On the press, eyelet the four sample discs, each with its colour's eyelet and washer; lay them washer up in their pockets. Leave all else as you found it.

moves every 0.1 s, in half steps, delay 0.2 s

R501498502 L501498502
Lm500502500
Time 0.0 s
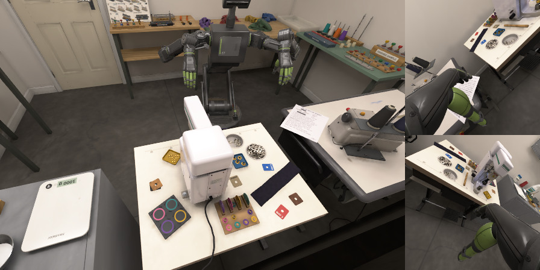C547 R491644497501600499510499400096t515488623i521606624m504606625r487607622l472604602e441637567 L617632496500600500490500600096t515512623i521394624m504394625r487393622l472396602e659624568

Li498500500m500519499r500511501l500502501
Li496500500m500544485r500542494l502524507
Li495500500m501555462r502563467l506554496
Lm502541456r503551448l507561468
Li498500500m502517469r502523457l505539455
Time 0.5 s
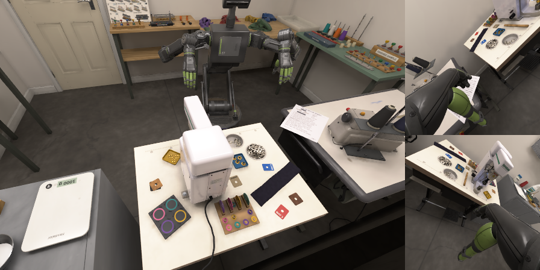C547 R491644497501600499510499400096t515488623i521606624m504606625r487607622l472604602e441637567 L617632496500600500490500600086t515512623i518395624m504428617r487423620l473411608e659624568

Ll501510465
Lm500501494l500499484
Lm500500496r500500498
Rt507504501i500503499m500501500 Lr500499496l501500497
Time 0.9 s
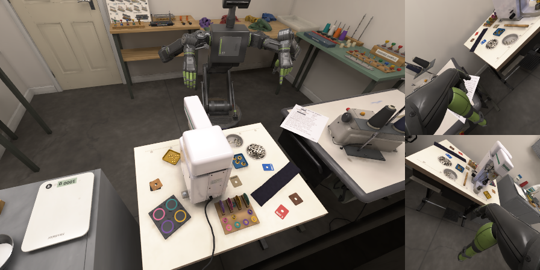C547 R491644497501600499510499400096t515488623i521606624m504606625r487607622l472604602e441637567 L617632496500600500490500600072t515512623i515395624m506456578r490460571l478461564e659624568

Rt537527501i501509496m500509499r500504499 Lr500500498
Rt558557487i503525486m500522495r499513495l497504497 Lr500500498
Rt550582467i505530479m500539482r497528485l494509493 Lr500500498
Rt510587453i505528478m500535479r496531480l490516486
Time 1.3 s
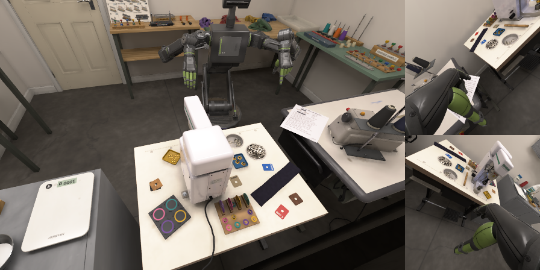C547 R491644497501600499510499400095t539502625i522611622m504612625r487609621l472604602e441637567 L617632496500600500490500600072t515512623i515394624m506456575r490460568l479461560e659624568

Rt485561464i503516485r496521484l491516485
Ri501505495l494508492
Rt489510495i498497503m501500500r499502498
Rt495494505i493473521m500478515r500489509l499499501
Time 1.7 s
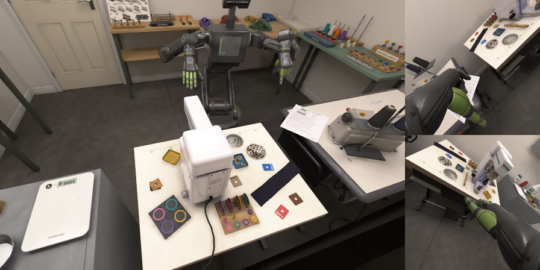C547 R491644497501600499510499400035t566596579i527642600m504651604r483641601l462619591e441637567 L617632496500600500490500600072t515512623i515394624m506456575r490460566l479461560e659624568

Rt492479512i491441528m500425517r503447521l502477512
Rt483465511i493421519m501400482r506409497l511438506
Rt471457500i497439506m502422455r507415458l515425477
Rt472464494m502467456r504454450l511449457
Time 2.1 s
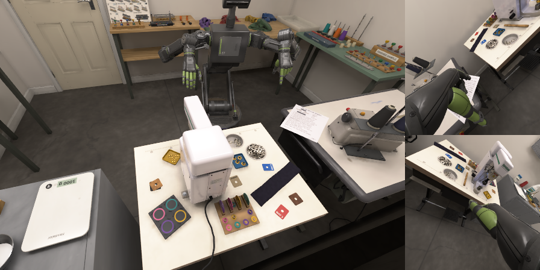C547 R491644497501600499510499400000t554588586i518600626m504599624r484607619l463604601e441637567 L617632496500600500490500600072t515512623i515394624m506456575r490460566l479461560e659624568

Rt480477493i500490498r502489469l507483464
Rt490489496m500499494l503499485
Rt497497499i500497499m500500498r500500495l501500495 Lt500499500i500501500
R504496510503502498500t498498499i501494498 L506498499500504500500t500488501i500511501
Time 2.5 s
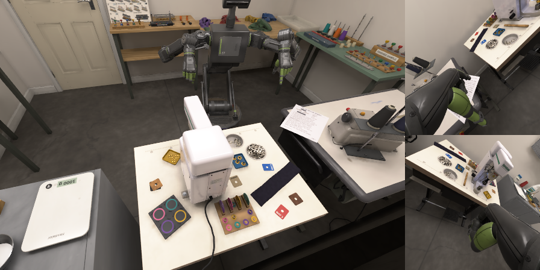C547 R491644497501600499510499400000t524547582i516554626m506543576r490540570l477539563e441637567 L617632496500600500490500600072t515512623i515394624m506456575r490460566l479461560e659624568

R511496521510502494500t499499499 L515496493500512500500t500488501i500512501
R519498535519504488500 L526494489499522498500t500487499i500515495
R525498548527508483500i500499500 L533492484499532498500t500489493i500514487
R527498554531508481500e497486502 L538492481499536498500t500487486i500514484
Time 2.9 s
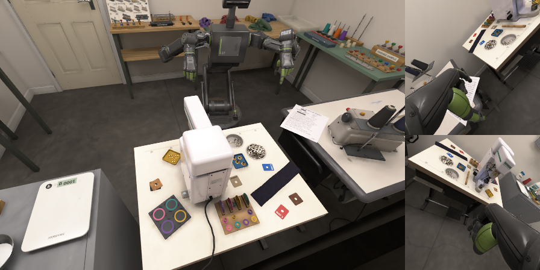C547 R492644500504600505509504400000t521545581i517548624m506544574r490540566l478539560e441637567 L619632495500600500496500600055t515501624i516406625m506456575r490460566l479461560e660624568

R526500557532508483500e493482504 L538492478497536499500t501489484i501511488
R526500557533508482500e489482509 L540492477497536499500t501488489i501510495
R526500557532508480500e493482507 L539492480499536498500t501488495i501509499
R525498555532508480500e489480512 L537490479498536497500i501505500
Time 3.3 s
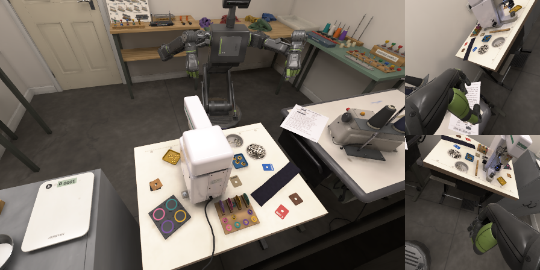C547 R498644513517595527505526404000t521544580i517548625m506544574r490540566l478539560e441634567 L627631491501600499523500597030t516486609i516424608m506456575r490460566l479461560e662624570

R526500557532508480500 L537492479498534497500t500498500i500504500
R528500556531508481500 L532492483499530498500t500501500i500503500
R528500556532508483500 L521494489499522498500t500501500
R525498555533508482500 L511496495499512498500t500497500
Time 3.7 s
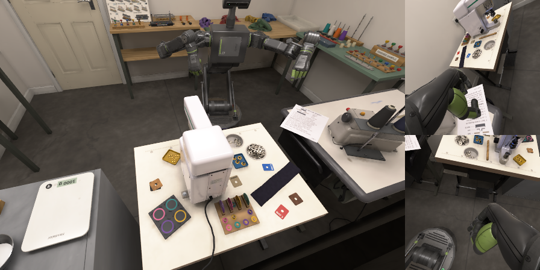C547 R504644525533582547504548412000t521544580i517548625m506544574r490540566l478539560e438631569 L635630486502600498547501588018t517476607i517432608m506456575r490460566l479461560e660623568

R522496555534508483500 Lt500499499
R521494553534508486500 Lt501496498i501504498m500500498r500500499l500500499
R520492551534508486500 Lt500499500i500500499m500500499r501500500l500500499
R517488550535508488500 Lt500497500i500503499r500500499
